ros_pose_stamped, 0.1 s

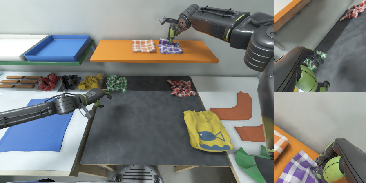R 765 -185 330, 28 0 -96, 96 -1 28, 0, tips 15 30 124, 22 44 124, 3 43 124, -10 43 56, -22 42 51. L 457 192 110, 26 -16 -95, -81 50 -31, 46, tips 15 -17 124, 24 -77 125, 6 -77 125, -10 -40 66, -22 -39 60. Base. Camera 102 3 610, 66 1 -75, 2 -100 0
right_pose: {position: {x: 0.7653, y: -0.1846, z: 0.3305}, orientation: {x: 0.701, y: 0.698, z: 0.103, w: 0.100}}
right_gripper: {position: 0.0000}
right_thumb: {thumb_x: 0.0155, thumb_y: 0.0295, thumb_z: 0.1238}
right_index: {index_x: 0.0224, index_y: 0.0443, index_z: 0.1236}
right_middle: {middle_x: 0.0034, middle_y: 0.0430, middle_z: 0.1236}
right_ring: {ring_x: -0.0100, ring_y: 0.0433, ring_z: 0.0558}
right_little: {little_x: -0.0218, little_y: 0.0417, little_z: 0.0510}
left_pose: {position: {x: 0.4567, y: 0.1923, z: 0.1105}, orientation: {x: -0.483, y: 0.862, z: -0.134, w: 0.076}}
left_gripper: {position: 0.0458}
left_thumb: {thumb_x: 0.0152, thumb_y: -0.0165, thumb_z: 0.1242}
left_index: {index_x: 0.0236, index_y: -0.0771, index_z: 0.1252}
left_middle: {middle_x: 0.0063, middle_y: -0.0775, middle_z: 0.1254}
left_ring: {ring_x: -0.0098, ring_y: -0.0400, ring_z: 0.0659}
left_little: {little_x: -0.0215, little_y: -0.0391, little_z: 0.0599}
base: {forward: 0.0000, left: 0.0000, turn_left: 0.000}

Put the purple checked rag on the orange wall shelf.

right_pose: {position: {x: 0.7655, y: -0.1845, z: 0.3304}, orientation: {x: 0.697, y: 0.700, z: 0.109, w: 0.105}}
right_thumb: {thumb_x: 0.0165, thumb_y: 0.0474, thumb_z: 0.1185}
right_index: {index_x: 0.0205, index_y: 0.0379, index_z: 0.1208}
right_middle: {middle_x: 0.0053, middle_y: 0.0375, middle_z: 0.1204}
right_ring: {ring_x: -0.0101, ring_y: 0.0436, ring_z: 0.0556}
right_little: {little_x: -0.0214, little_y: 0.0415, little_z: 0.0513}
left_pose: {position: {x: 0.4568, y: 0.1922, z: 0.1105}, orientation: {x: -0.483, y: 0.862, z: -0.134, w: 0.076}}
left_gripper: {position: 0.0457}
left_thumb: {thumb_x: 0.0154, thumb_y: -0.0162, thumb_z: 0.1242}
left_index: {index_x: 0.0236, index_y: -0.0776, index_z: 0.1249}
left_middle: {middle_x: 0.0063, middle_y: -0.0769, middle_z: 0.1247}
left_ring: {ring_x: -0.0098, ring_y: -0.0400, ring_z: 0.0660}
left_little: {little_x: -0.0214, little_y: -0.0391, little_z: 0.0600}
base: {forward: 0.0000, left: 0.0001, turn_left: 0.000}
